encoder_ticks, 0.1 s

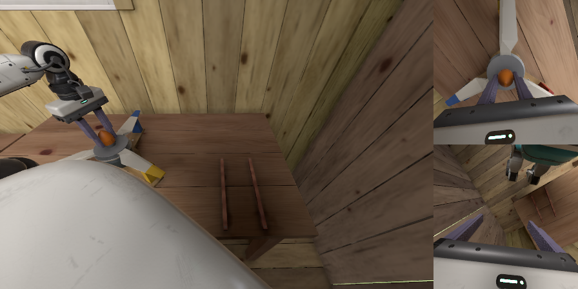R joints 155 25 -126 80 -35 102 -138, 404 -174 409, 0 0 -100, 0 100 0, 128. L joints 88 120 -79 109 -86 98 -84, 199 594 126, 0 0 -100, -96 -29 0, 42. Torso joints 308. Base. Head 37 45. Camera 135 49 479, 56 43 -71, 60 -80 0
3816,2336,616,2961,1647,3209,474,128,3044,3416,1149,3292,1068,3162,1095,42,308,0,0,2048,2471,2560

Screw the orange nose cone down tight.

3816,2337,616,2963,1646,3208,474,128,3043,3414,1148,3293,1069,3159,814,38,308,0,0,2048,2470,2560
